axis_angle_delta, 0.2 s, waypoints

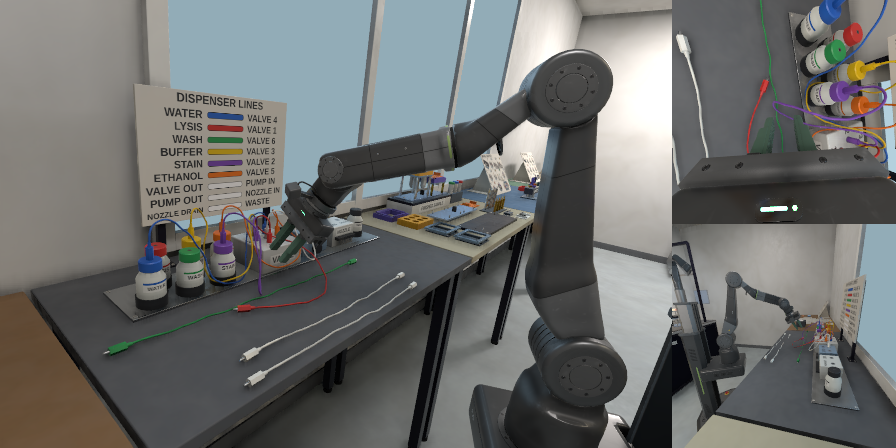R 623 -77 126, 55 5 -84, 75 -47 46, 28. Base. Camera 370 615 410, 19 -94 -28, -97 -22 9

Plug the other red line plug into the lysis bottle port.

position: 0.8 1.5 -1.3; rotation: 0.63 0.08 -0.78 9.6
base: 0.0 0.0 0.0
